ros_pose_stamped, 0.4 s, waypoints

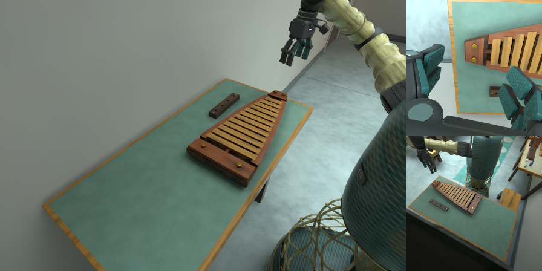R 395 -462 227, 2 -1 -100, 59 81 0, 90. Base. Camera 492 467 587, 22 -71 -67, -96 -29 0
pose: {position: {x: 0.3953, y: -0.4619, z: 0.2273}, orientation: {x: 0.310, y: 0.951, z: -0.003, w: 0.012}}
gripper: {position: 0.0896}
base: {forward: 0.0000, left: 0.0000, turn_left: 0.000}

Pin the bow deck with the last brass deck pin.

finished: true
